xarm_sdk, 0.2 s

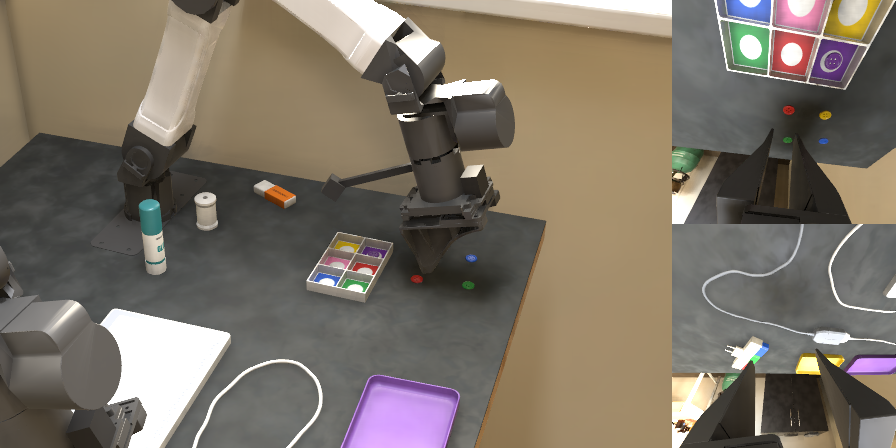R 341 -307 125, 37 8 -93, -32 95 -5, 75. L 453 286 38, 31 0 -95, 1 100 0, 26. Camera 763 -764 820, -31 77 -56, 93 38 0
right.set_servo_cartesian([341.0, -306.7, 124.9, -177.1, 21.7, -160.1])
right.set_gripper_position(850)
left.set_servo_cartesian([452.8, 286.0, 37.8, 179.9, 17.8, 179.5])
left.set_gripper_position(295)

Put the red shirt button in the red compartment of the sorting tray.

right.set_servo_cartesian([341.0, -306.6, 124.9, -177.1, 21.7, -160.1])
left.set_servo_cartesian([454.1, 288.1, 30.1, 180.0, 11.2, 179.2])
